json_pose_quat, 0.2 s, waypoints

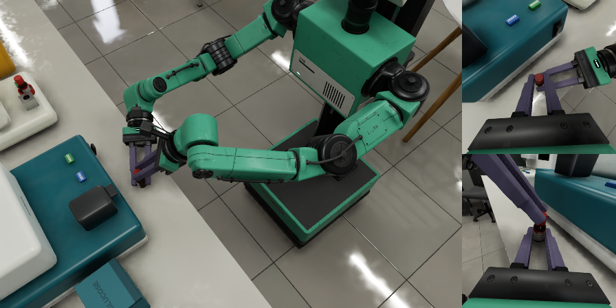R 668 -70 17, 51 80 -30, 84 -54 0, 23. L 664 -65 66, 53 -44 -72, -64 -77 0, 18. Camera 760 417 843, -33 -42 -85, -79 61 0
{"right": {"position": [0.668, -0.070, 0.017], "rotation": [0.284, -0.706, -0.388, -0.520], "gripper": 0.023}, "left": {"position": [0.664, -0.065, 0.066], "rotation": [0.128, 0.873, -0.313, 0.351], "gripper": 0.018}}

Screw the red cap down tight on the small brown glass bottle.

{"right": {"rotation": [0.286, -0.706, -0.385, -0.522], "gripper": 0.000}, "left": {"position": [0.666, -0.064, 0.066], "rotation": [0.167, 0.827, -0.422, 0.332], "gripper": 0.033}}
